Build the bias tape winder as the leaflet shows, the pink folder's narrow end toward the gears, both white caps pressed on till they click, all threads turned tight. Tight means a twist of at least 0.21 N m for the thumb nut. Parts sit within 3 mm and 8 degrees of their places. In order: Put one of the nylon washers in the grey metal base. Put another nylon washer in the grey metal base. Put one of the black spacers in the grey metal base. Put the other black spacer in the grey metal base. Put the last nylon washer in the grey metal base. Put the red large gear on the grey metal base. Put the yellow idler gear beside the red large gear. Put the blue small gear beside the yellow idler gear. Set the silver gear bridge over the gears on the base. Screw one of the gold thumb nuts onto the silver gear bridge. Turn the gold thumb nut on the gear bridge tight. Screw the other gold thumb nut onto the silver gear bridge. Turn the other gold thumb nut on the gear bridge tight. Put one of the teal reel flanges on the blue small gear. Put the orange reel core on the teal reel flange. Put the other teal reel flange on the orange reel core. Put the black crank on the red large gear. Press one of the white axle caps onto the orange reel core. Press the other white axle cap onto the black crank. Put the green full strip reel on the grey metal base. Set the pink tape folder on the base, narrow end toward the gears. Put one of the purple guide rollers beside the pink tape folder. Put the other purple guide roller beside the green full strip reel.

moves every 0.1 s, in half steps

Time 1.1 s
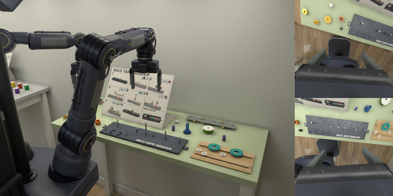C522 R494596517500600500595500470110e458538447 L422603540500600500595500470110e349538512

R497498500 L497498500
B502497499
B507489495
L500500497 B513479490
R506502498 B519470485
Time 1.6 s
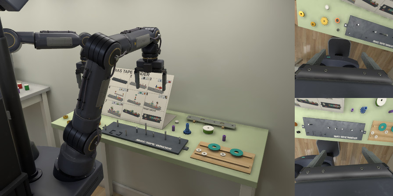C522 R500595516500600500595500468110e463538447 L427603541500600500595500468110e355538514

B525461481
B529454478
B532449475
B533447474
B533447474
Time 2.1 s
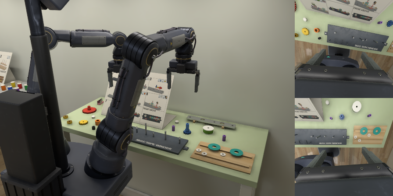C522 R538596512500600500591500459110e491538447 L469603543500600500591500459110e389538522

B533448475
B530452477
B526458479
B521466483
B516475488
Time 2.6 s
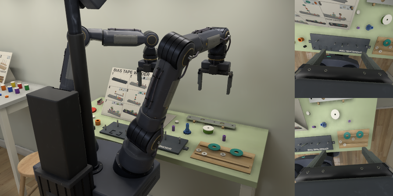C522 R568596505500600500588500452110e518538444 L502603542499600500588501452110e422538528

B510486493
hold
hold
hold
hold
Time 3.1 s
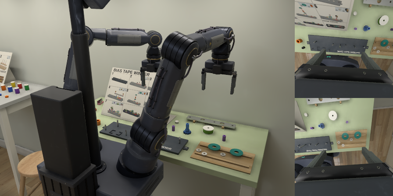C522 R571596504500600500588500452110e522538443 L504603542500600500587500452110e427538528

hold
hold
hold
E501500
E514506
E540516
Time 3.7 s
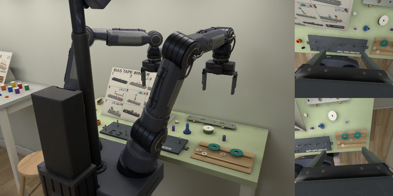C522 R571596504500600500587500452110e522538444 L505603542500600500587500452110e428538528

E567527
E581532
E571528
E545517
hold
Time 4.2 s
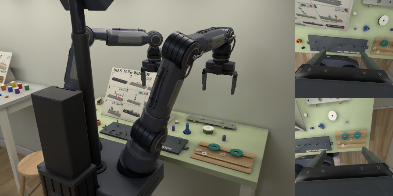C522 R571596504500600500588500452110e522538444 L505603542500600500587500452110e428538529

hold
hold
hold
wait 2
R499518494500496500460 L480504509500496500500
R502540487500492500460 L460508522500490500500
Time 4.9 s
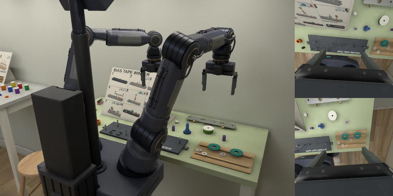C522 R571598504500600500588500453110e522538443 L503603543499600500588501453110e426538529

R505562479500488500460 L437512535500484500500
R508582473500484500500 L421518544500480500500
R509592470502484499460 L412520548500478500500
R510594472502484499460 L411520549500476500500
R509594470499482498460 L409520550500476500500
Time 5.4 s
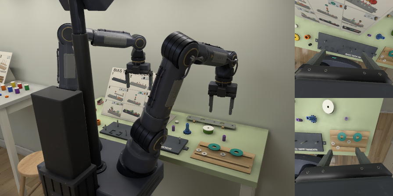C522 R574618498499600500593501464070e522538444 L485608554500600500595500468110e410536529

R509594470499482498500 L411520549500478500500
R509596470500482500500 L409520550500478500500
R510592472502482499500 L409520550500476500500
R509584475502486499500 L409522550501476502500
R506572478499490498500 L411520549501478502500
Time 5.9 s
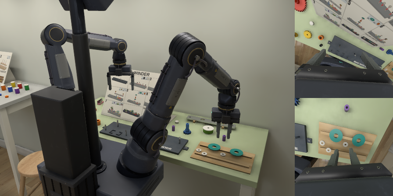C522 R577646490499600500598501481032e529540450 L458614569500600499600500492110e395537527

R502556487499492498500 L413520550502478499500
R501544493 L411520549502476499500
R500524496 L409520550500476500500
L411520549501478502500
R497498499 L412520548501478502500
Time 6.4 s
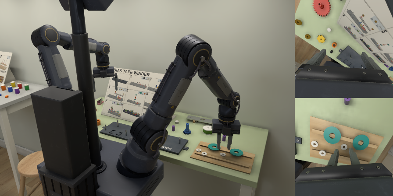C522 R578656488500600500599500484032e534542454 L435620583500600500599500513110e388538525

L409522550500476500500
L413520550500476500500
L409522550501476502500
L409522550501478502500
L412520548503478501500
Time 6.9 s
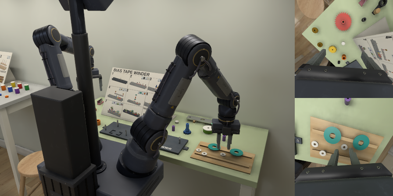C522 R578656488500600500599500484032e534542454 L413626596500600499594500533110e389538528

L414520547503478501500
L418518545500478500500
L432516538500482500500
L453510526500488500500
L473504513
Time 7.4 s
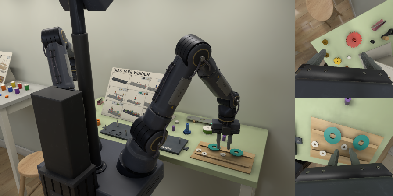C522 R578656488500600500599500484032e534542454 L392631608500600499587500550110e393541537

L492500502503498501500
hold
hold
hold
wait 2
L501498497
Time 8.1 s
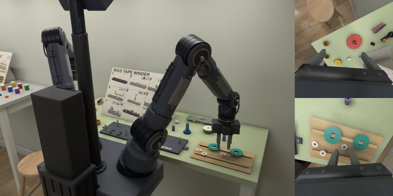C522 R578656488500600500599500484032e534542454 L390631609500600500586500552110e393541537

hold
hold
R499498498
hold
R501508497
R502528499
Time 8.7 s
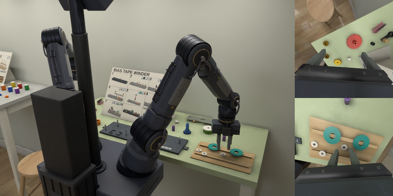C522 R578657488500600500599500484032e534542454 L390631609500600500586500552110e393541537

R502538499
R502538499502498499500
R499528498
hold
hold
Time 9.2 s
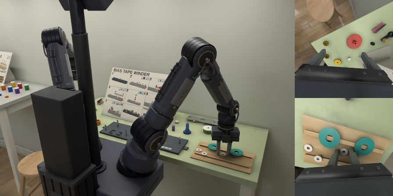C522 R578665488500600500599500485032e539545458 L390631609500600500586500552110e393541537

hold
R499498498500500500486
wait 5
R499500498500500500494
hold
hold
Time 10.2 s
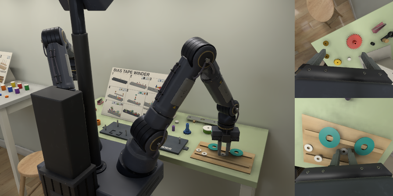C522 R578665488500600500599500485022e539545458 L390631609500600500586500552110e393541537

R499480498
R496460500
R476452511
R454452523
R433460532
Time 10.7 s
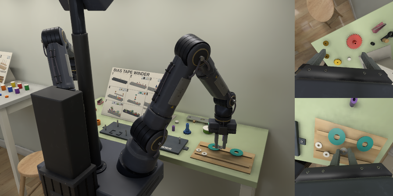C522 R573655491501600500599500485022e532541453 L390631609500600500586500552110e393541537

R422470536
R413476541
R413480541
R414480543
R416482542
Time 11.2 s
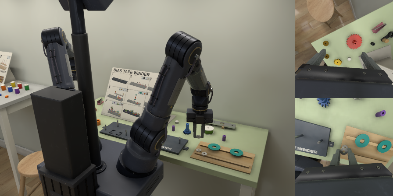C522 R550648503501600500599499485022e525539448 L390631609500600500586500552110e393541537

R414482543
R413482541
R413482541
R413484541
R423490538
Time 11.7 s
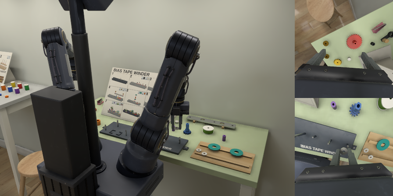C522 R526644515501600500599499485022e525538452 L390631609500600500586500552110e393541537

R437498530
R456512520
R475522512
R489518504
hold
